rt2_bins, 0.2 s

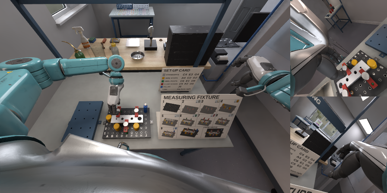R 501 -268 384, 56 0 -83, 83 0 56, 65, tips 15 6 125, 24 87 125, 7 87 126. L 317 226 207, 1 0 -100, 98 19 1, 38, tips 15 -20 124, 24 -73 125, 7 -73 125. Base. Head 14 53. Camera 97 19 660, 58 15 -80, 25 -97 0

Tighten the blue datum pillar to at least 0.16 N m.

0 128 128 128 128 128 128 80 128 128 128 128 128 128 128 128 128 121 136 132 128 128 136 153 128 128 128 128 128 128 128 128 128 128 128 128 128 128
